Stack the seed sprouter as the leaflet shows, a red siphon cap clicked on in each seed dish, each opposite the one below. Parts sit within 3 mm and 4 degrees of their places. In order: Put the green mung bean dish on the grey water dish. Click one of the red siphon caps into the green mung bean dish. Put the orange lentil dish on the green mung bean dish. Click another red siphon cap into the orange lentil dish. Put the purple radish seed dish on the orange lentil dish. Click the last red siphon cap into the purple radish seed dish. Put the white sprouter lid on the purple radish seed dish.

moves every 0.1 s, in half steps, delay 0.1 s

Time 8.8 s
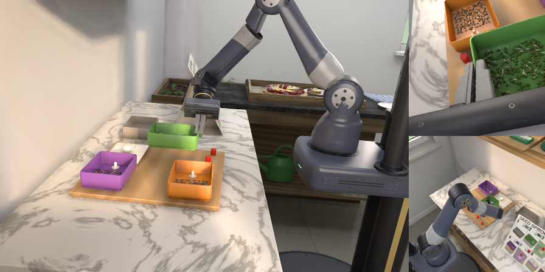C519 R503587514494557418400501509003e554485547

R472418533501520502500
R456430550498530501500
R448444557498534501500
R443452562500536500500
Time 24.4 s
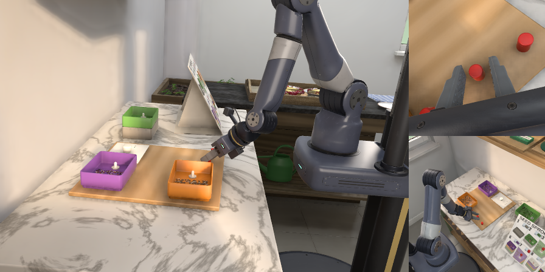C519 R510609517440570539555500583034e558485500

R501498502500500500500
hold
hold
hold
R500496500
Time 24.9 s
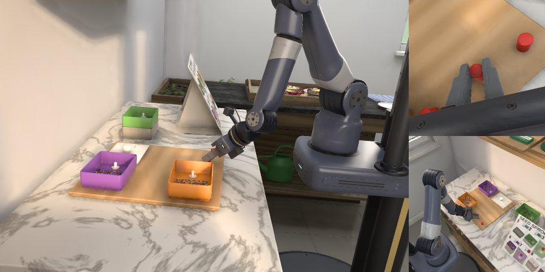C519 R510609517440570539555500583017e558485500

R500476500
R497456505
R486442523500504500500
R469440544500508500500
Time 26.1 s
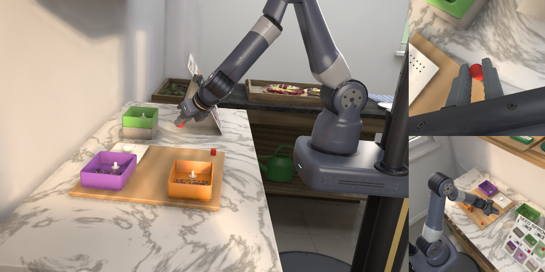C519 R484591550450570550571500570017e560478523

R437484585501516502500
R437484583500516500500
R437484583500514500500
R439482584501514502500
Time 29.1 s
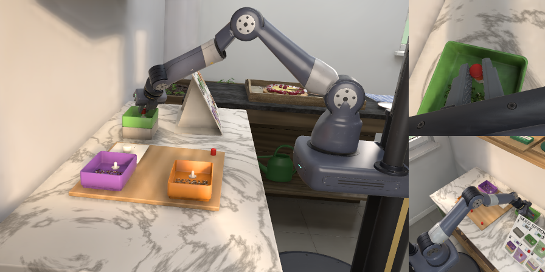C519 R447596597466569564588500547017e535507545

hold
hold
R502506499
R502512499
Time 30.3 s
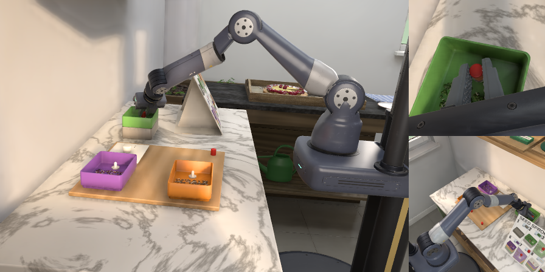C519 R447599597467569564589500546017e534509545

hold
hold
hold
R502502499
R502506499500498500510
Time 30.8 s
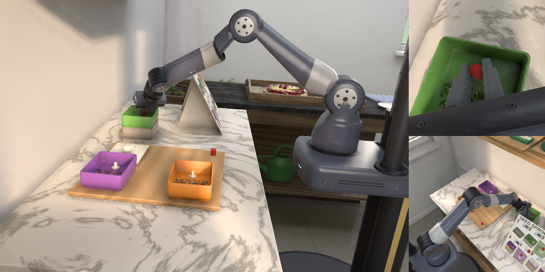C519 R447598597467569564589500546017e534508545

R502506499500498500506
hold
hold
hold
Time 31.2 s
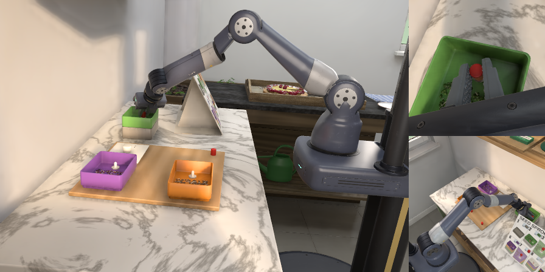C519 R447599597466569564588500547017e534509545

hold
hold
hold
R501476502
R501452498
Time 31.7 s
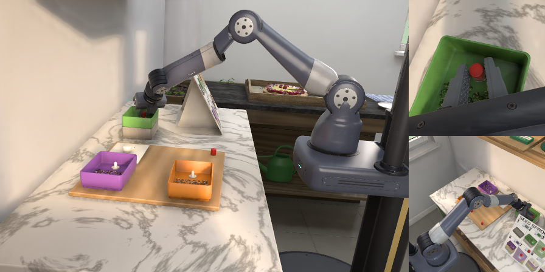C519 R447599597466570564588500547023e534509545

R503440482501490502500
R506446465503476503500
R508464454503468503500
R508484448503464503500
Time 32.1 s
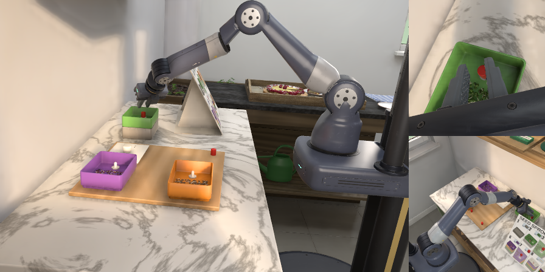C519 R448587592458568560582501557023e541498542

R507496446502464501500
R507498446502464501500
R509498445501462502500
R511500445500462500500
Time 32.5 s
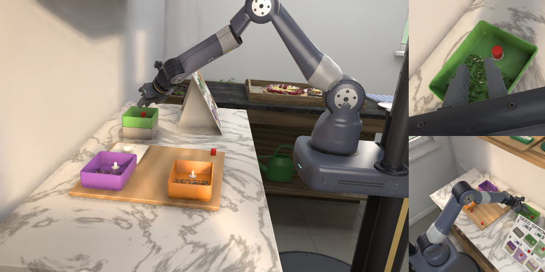C519 R449587582444566550567500574023e545493541

R511500443498462501500
R511500443498462499500
R511500443499462498500
R511500443499464498500
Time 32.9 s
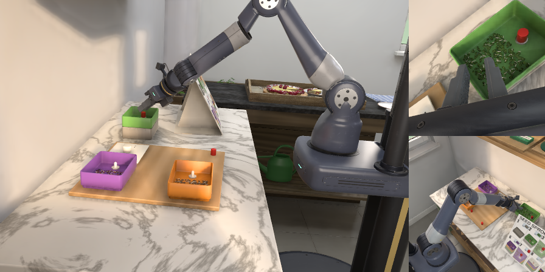C519 R451587569433567532543500590023e549488540

R512500442498464501500
R513500444498462501500
R513500444499462498500
R514502442499462498500
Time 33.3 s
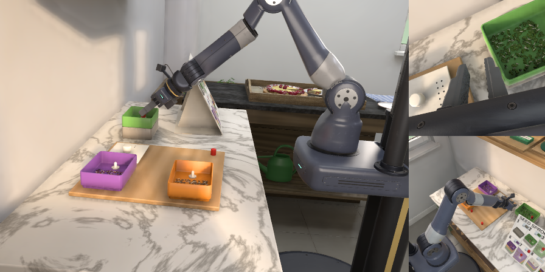C519 R453587555426567509513500599023e553485539

R516502441499462498500
R515500444499464498503
R515500444499464498500
R514500442498462501500
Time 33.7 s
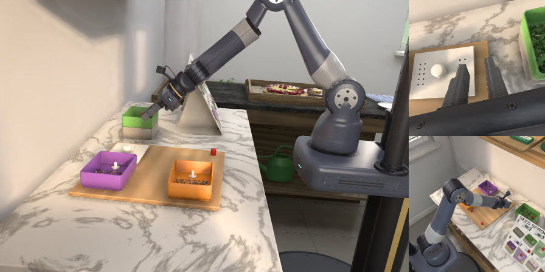C519 R456587543428568489485500599026e554484539

R515500444498462501500
R517500443500462500500
R515498444500462500500
R517498443500462500500
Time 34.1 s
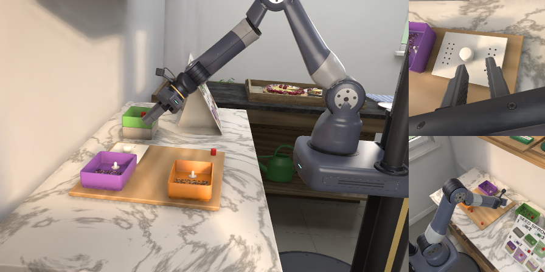C519 R459588532433568472462500592026e553484538

R517500445499464498500
R517500445499462498500
R517500445500462500500
R519500444498464501500
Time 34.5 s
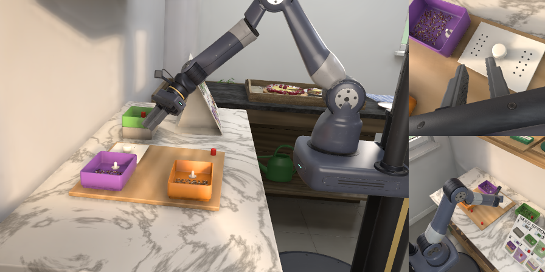C519 R463588519444569454437501578026e552485537

R519498444498462501500
R519498444500462500500
R518500447500462500500
R520500446498464501500
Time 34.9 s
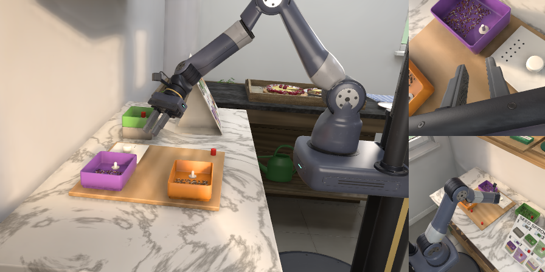C519 R467588506461569439416501555026e548488535

R520500446498464501500
R520498448500464500500
R520500448500464500500
R520498453498466501500
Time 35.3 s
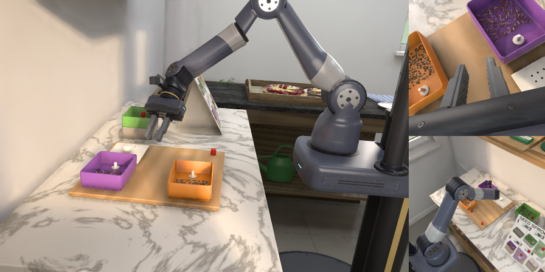C519 R470588495477569431406501533026e546490532

R517500460498470501500
R512498469500476500500
R510498476500482500500
R508498485500488500500
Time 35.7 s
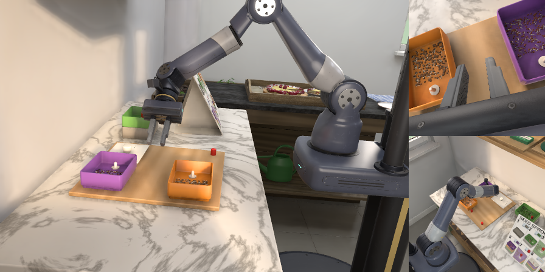C519 R474588487492569428401501511026e543494529

R507498494
hold
hold
hold
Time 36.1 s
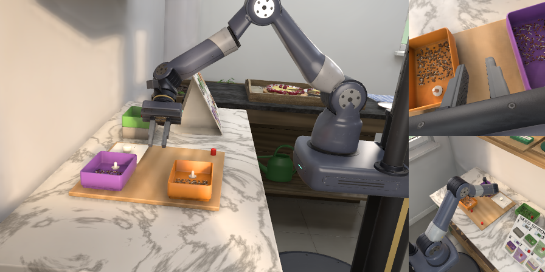C519 R475588484496569427400501506026e542494528

R516504483
R531510464
R544514450500498500500
R548518444
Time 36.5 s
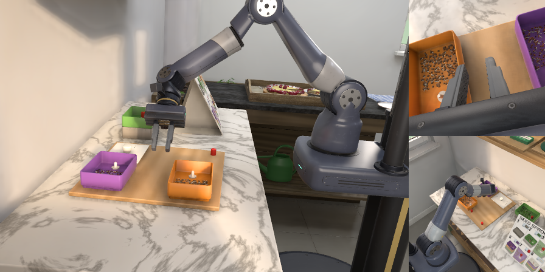C519 R480590478497569427400501505026e544493524

R542524452498498501500
R528530469
R515536485
R507538494
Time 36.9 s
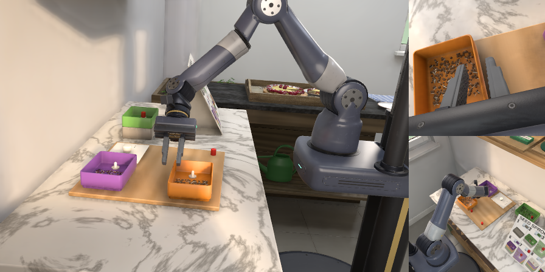C519 R486597470497568427400501505026e543494520

R502534499
R502526499
R502514501
hold
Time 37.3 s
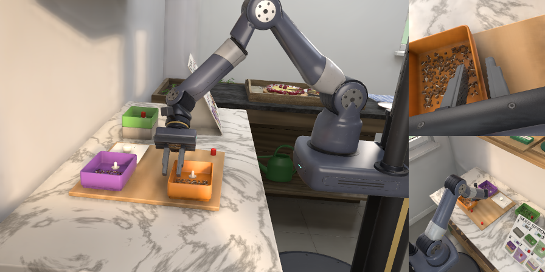C519 R486603470497568427400501505026e540497519

hold
hold
R501498502500500500474
hold
hold
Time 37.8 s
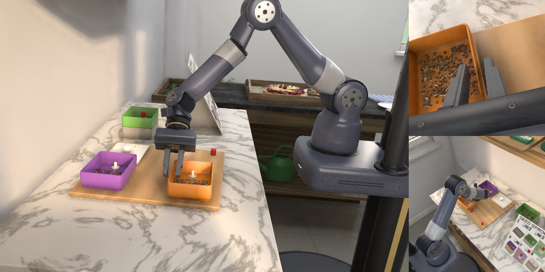C519 R486603470497568427400501505017e540497519

hold
hold
hold
R502486501
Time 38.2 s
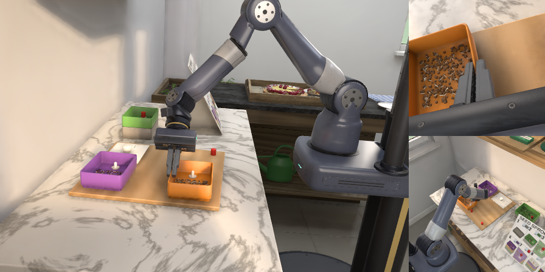C519 R486603470497568427400501505003e540497519

R502464499
R502436499
R502416501
R497416511500508500500
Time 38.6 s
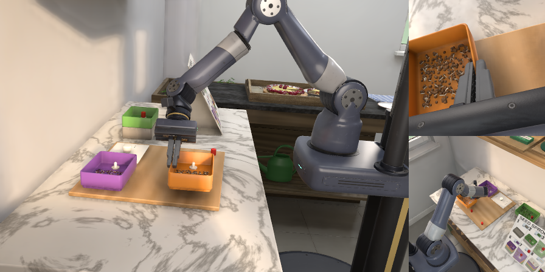C519 R486594470497568427400501505003e544493520

R489434526500520500500
R483456540500530500500
R482480545500536500500
R480494547500538500500
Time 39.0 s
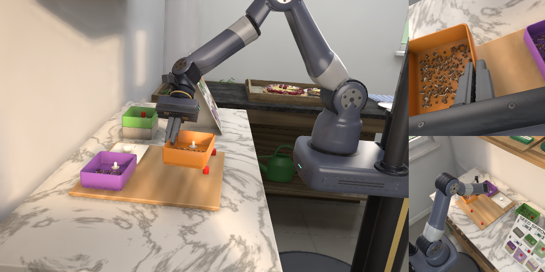C519 R483582477482568429403501525003e554483523

R480498547500538500500
R481496549500538500500
R481496549500538500500
R481498551500538500500
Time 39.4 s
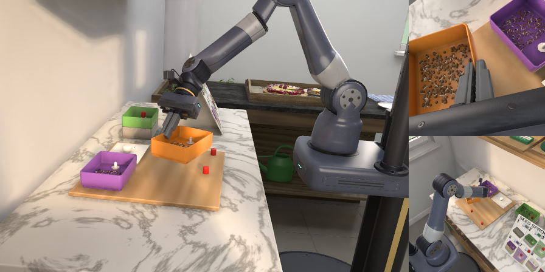C519 R479582486465568436412501548003e557481526

R481498551500540500500
R481496551500540500500
R481496551500538500500
R481498551499538498500
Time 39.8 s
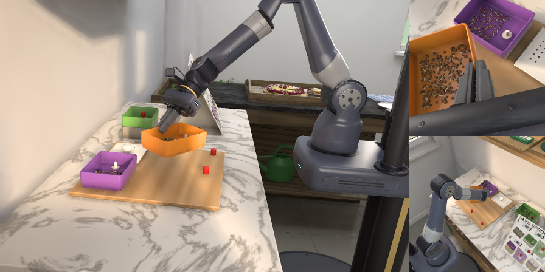C519 R474581498446568450432501574003e561478528

R482498553501538498500
R484496553502538499500
R484496553500538500500
R483498551500538500500
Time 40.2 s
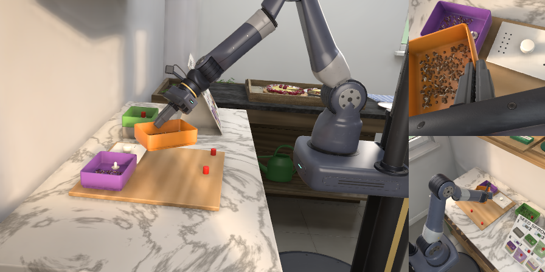C519 R470581508436569466453501588003e562477528

R484498553500540500500
R486498552500540500500
R486496554500538500500
R486496552500538500500
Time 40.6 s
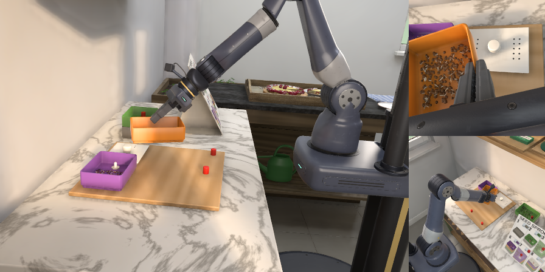C519 R466581521429569488484501599003e563477528

R486498552500538500500
R486498552500538500500
R486496554500540500500
R488496551500538500500
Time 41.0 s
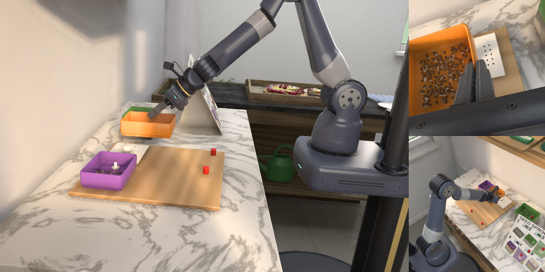C519 R463581531428569506509501600003e562477528

R488496551501538502500
R490496553501538502500
R488494551502538501500
R490496551502538501500
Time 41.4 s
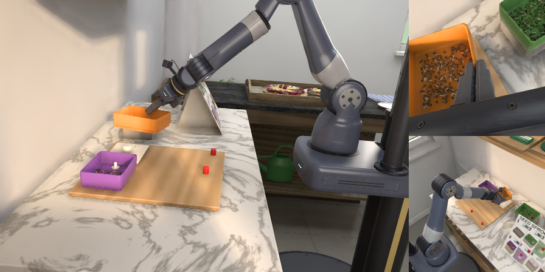C519 R460580542432569527537501593003e559479527

R490498551501538502500
R490496553501538502500
R492496552500538500500
R494496550500538500500
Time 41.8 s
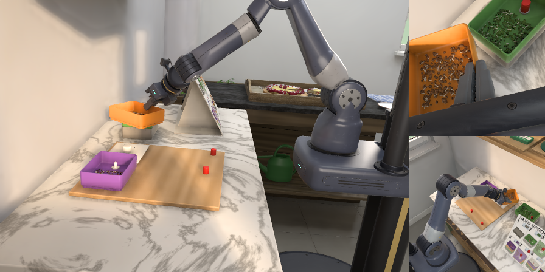C519 R457580555444568547565500576003e553484527

R492498550501540502500
R492498550501538502500
R494496550500538500500
R494496550500538500500
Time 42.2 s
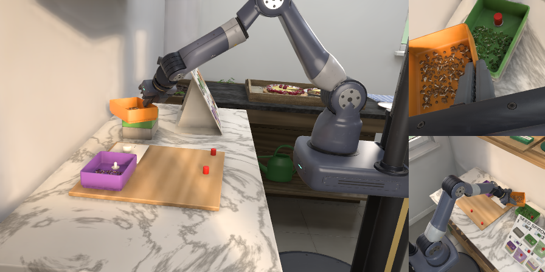C519 R455580564458568560582500557003e548488528

R493496548500538500500
R493496548501538502500
R495496547501538502500
R495496547500538500500
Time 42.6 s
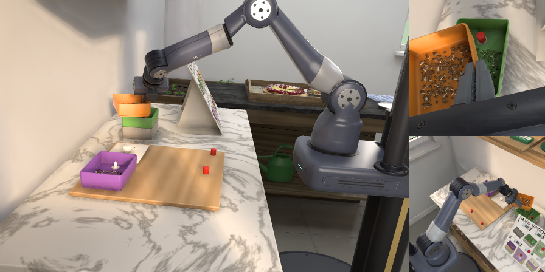C519 R453580574477568570595500531003e541496530

R494496545500536500500
R495498539501532502500
R497498534501526502500
R497498526500520500500
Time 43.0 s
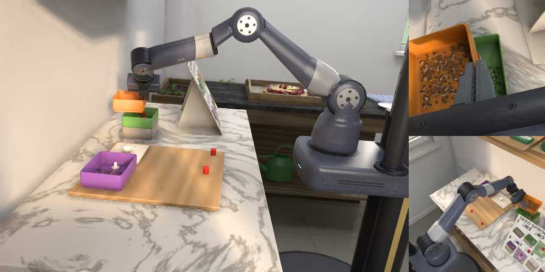C519 R452579584496568573600501505003e533507534

R499498517502514499500
R501498510502510501500
R501496504501504502500
hold
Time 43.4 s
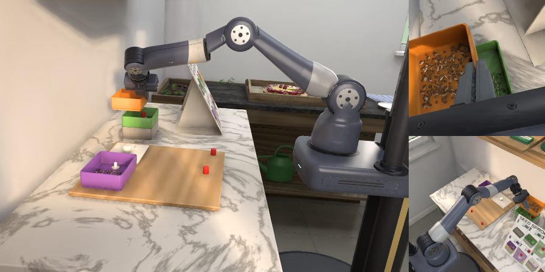C519 R451579587503567574600500495003e530514536

hold
hold
R519500501
R535504500
R543504498498500501500
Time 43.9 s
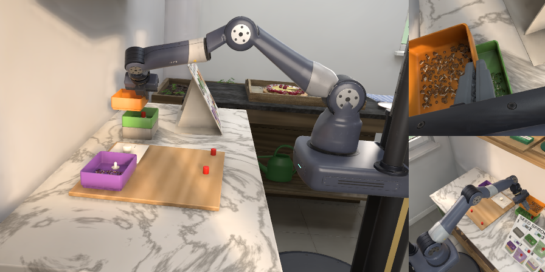C519 R453580587503568574600500496003e531512536

R543506498
R531510499498502501500
R516514499
R506514500
